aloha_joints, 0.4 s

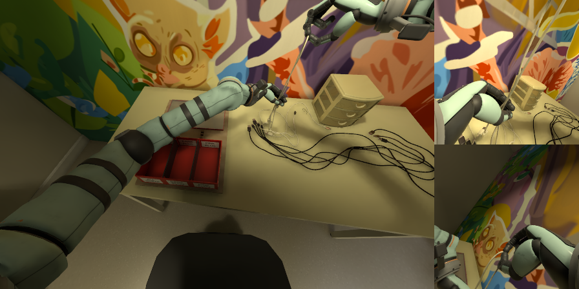R joints 66 72 -21 100 124 -57 11, 577 -188 384, 23 55 -80, 61 56 56, 0, tips 14 33 91, 16 44 92, 6 38 52. L joints 76 14 -49 72 75 -38 75, 580 -205 198, -25 -86 -44, -96 28 0, 0, tips 6 -37 103, 18 -42 103, 4 -47 105. Torso joints 171. Base. Head 2 44. Camera 188 0 532, 55 2 -84, 3 -100 -1
[1.331, 0.251, -0.849, 1.264, 1.302, -0.671, 1.307, 0.00, 0.006, -0.037, 0.103, 0.018, -0.042, 0.103, 0.004, -0.047, 0.105, 1.154, 1.264, -0.366, 1.748, 2.161, -1.003, 0.189, 0.00, 0.014, 0.033, 0.091, 0.016, 0.044, 0.092, 0.006, 0.038, 0.052, 0.171, 0.000, 0.000, 0.000, 0.028, 0.768]

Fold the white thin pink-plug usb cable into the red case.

[1.265, 0.235, -0.867, 1.221, 1.319, -0.602, 1.185, 0.00, 0.006, -0.038, 0.102, 0.018, -0.042, 0.103, 0.004, -0.046, 0.105, 1.187, 1.268, -0.371, 1.732, 2.176, -1.026, 0.206, 0.00, 0.016, 0.043, 0.086, 0.018, 0.035, 0.087, 0.006, 0.038, 0.052, 0.171, 0.000, 0.000, 0.000, 0.026, 0.766]
